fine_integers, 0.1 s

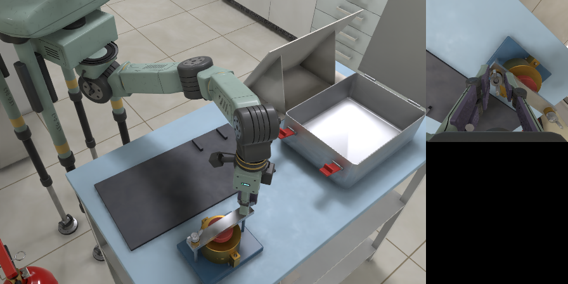R 828 -172 143, 0 1 -100, 27 -96 -1, 23. Base. Camera 1026 -643 862, -36 59 -72, 85 53 1
82810,-17213,14277,-31033,-4314,43,2319,0,0,0

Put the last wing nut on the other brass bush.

82801,-17198,14454,-31031,-4315,39,3048,5,3,1
